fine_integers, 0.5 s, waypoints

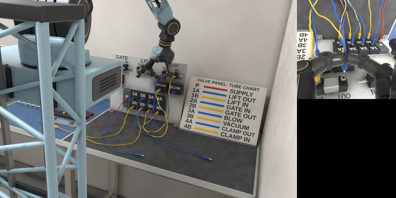R 830 4 1134, 15 18 -97, -2 98 18, 0, tips 0 -14 159, 30 94 177, 0 6 162, -30 95 177. Camera -487 -442 1528, 88 33 -34, 37 -93 6
83017,418,113386,-35,29749,2671,0,0,-1401,15903,3034,9406,17680,0,567,16184,-3034,9475,17664

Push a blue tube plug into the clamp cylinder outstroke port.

85022,241,113518,148,29725,2636,0,0,-492,15391,3034,9395,17689,0,-836,15273,-3034,9404,17683
